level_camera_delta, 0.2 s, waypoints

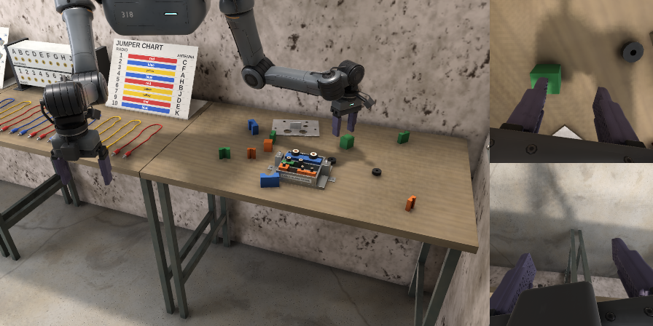R -399 563 814, 0 100 0, -100 0 6, 94. L 327 691 1260, 0 100 0, -88 0 -48, 55. Base. Camera 775, -1 55 84, 100 3 0

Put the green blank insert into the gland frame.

R500500500 L524500528500479500500 B500500500
